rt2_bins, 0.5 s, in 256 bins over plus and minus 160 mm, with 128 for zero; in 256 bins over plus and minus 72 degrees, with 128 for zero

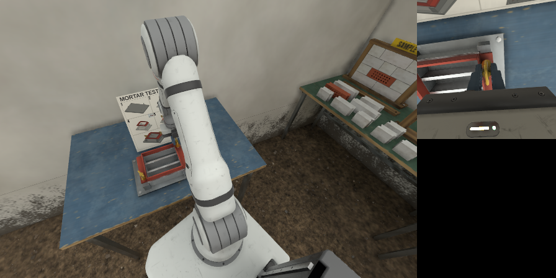R 506 -131 103, -1 0 -100, -33 -94 0, 15. Base. Head -40 50. Camera -17 100 772, 49 -42 -76, -64 -77 0

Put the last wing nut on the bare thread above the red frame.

0 127 128 122 128 128 108 255 128 128 128 128 128
